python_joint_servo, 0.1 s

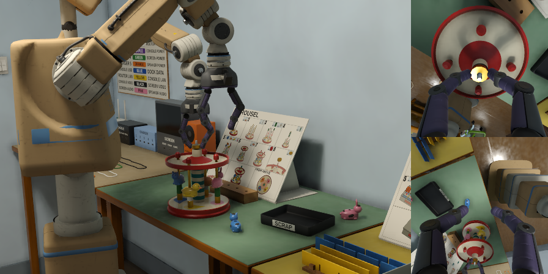R joints 135 6 -119 99 -60 40 5, 370 -109 1111, 0 0 -100, -100 4 0, 37, tips 0 -27 145, 0 27 146. L joints 118 28 -125 105 -64 18 -49, 394 251 994, 0 0 -100, 85 -53 0, 24, tips 0 20 146, 0 -20 146. Torso joints 550. Base. Camera -39 -1503 1356, 25 95 -18, 96 -26 -3
right.servo_j([2.364, 0.107, -2.075, 1.728, -1.040, 0.700, 0.083])
right.gripper.move(0.037)
right.move_thumb(0.000, -0.027, 0.145)
right.move_index(0.000, 0.027, 0.146)
left.servo_j([2.063, 0.494, -2.174, 1.836, -1.121, 0.311, -0.849])
left.gripper.move(0.024)
left.move_thumb(0.000, 0.020, 0.146)
left.move_index(0.000, -0.020, 0.146)
torso.move(0.550)
base.move(0.000, 0.000, 0.000)

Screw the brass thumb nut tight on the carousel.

right.gripper.move(0.038)
right.move_thumb(0.000, -0.027, 0.146)
right.move_index(0.000, 0.028, 0.146)
left.servo_j([2.063, 0.494, -2.174, 1.837, -1.120, 0.311, -0.851])
left.gripper.move(0.031)
left.move_thumb(0.000, 0.025, 0.146)
left.move_index(0.000, -0.025, 0.146)
